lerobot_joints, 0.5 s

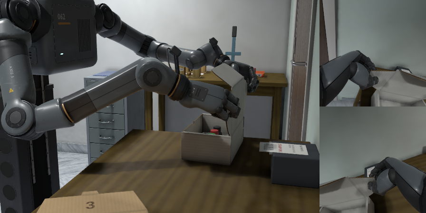R joints 17 21 -15 108 30 -53 65, 654 -101 973, 24 78 -57, 95 -30 -1, 10, tips 18 36 122, 25 63 124, 6 63 123, -13 40 65. L joints 14 66 -29 112 42 -26 92, 637 231 975, 31 -76 -57, -92 -38 1, 15, tips 17 -32 123, 25 -64 124, 6 -63 125, -13 -40 66. Torso joints 657. Base. Camera 870 -1020 1192, -39 89 -22, 92 40 -1
{"right_j1.pos": 16.8, "right_j2.pos": 20.9, "right_j3.pos": -15.3, "right_j4.pos": 107.9, "right_j5.pos": 30.1, "right_j6.pos": -53.4, "right_j7.pos": 65.0, "right_grip.pos": 10, "right_thumb_x.pos": 17.6, "right_thumb_y.pos": 36.3, "right_thumb_z.pos": 121.5, "right_index_x.pos": 25.0, "right_index_y.pos": 62.9, "right_index_z.pos": 123.8, "right_middle_x.pos": 5.6, "right_middle_y.pos": 62.8, "right_middle_z.pos": 123.2, "right_ring_x.pos": -13.1, "right_ring_y.pos": 40.3, "right_ring_z.pos": 65.2, "left_j1.pos": 14.4, "left_j2.pos": 66.1, "left_j3.pos": -28.6, "left_j4.pos": 112.0, "left_j5.pos": 42.1, "left_j6.pos": -26.2, "left_j7.pos": 92.2, "left_grip.pos": 16, "left_thumb_x.pos": 17.1, "left_thumb_y.pos": -32.0, "left_thumb_z.pos": 123.0, "left_index_x.pos": 25.1, "left_index_y.pos": -64.0, "left_index_z.pos": 124.1, "left_middle_x.pos": 5.6, "left_middle_y.pos": -63.2, "left_middle_z.pos": 124.9, "left_ring_x.pos": -13.1, "left_ring_y.pos": -40.1, "left_ring_z.pos": 65.9, "t1.pos": 657.0, "forward.pos": 0.0, "left.pos": 0.0, "turn_left.pos": 0.0}

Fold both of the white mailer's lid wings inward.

{"right_j1.pos": 16.8, "right_j2.pos": 21.0, "right_j3.pos": -15.3, "right_j4.pos": 107.9, "right_j5.pos": 30.1, "right_j6.pos": -53.4, "right_j7.pos": 64.9, "right_grip.pos": 2, "right_thumb_x.pos": 16.8, "right_thumb_y.pos": 37.6, "right_thumb_z.pos": 123.6, "right_index_x.pos": 23.9, "right_index_y.pos": 56.2, "right_index_z.pos": 124.9, "right_middle_x.pos": 5.6, "right_middle_y.pos": 56.7, "right_middle_z.pos": 124.3, "right_ring_x.pos": -13.1, "right_ring_y.pos": 40.3, "right_ring_z.pos": 67.2, "left_j1.pos": 14.5, "left_j2.pos": 66.0, "left_j3.pos": -28.6, "left_j4.pos": 111.9, "left_j5.pos": 42.1, "left_j6.pos": -26.2, "left_j7.pos": 92.2, "left_grip.pos": 1, "left_thumb_x.pos": 16.6, "left_thumb_y.pos": -40.7, "left_thumb_z.pos": 124.0, "left_index_x.pos": 23.7, "left_index_y.pos": -54.9, "left_index_z.pos": 124.8, "left_middle_x.pos": 5.6, "left_middle_y.pos": -51.9, "left_middle_z.pos": 125.1, "left_ring_x.pos": -13.1, "left_ring_y.pos": -40.2, "left_ring_z.pos": 67.1, "t1.pos": 657.0, "forward.pos": 0.0, "left.pos": 0.0, "turn_left.pos": 0.0}
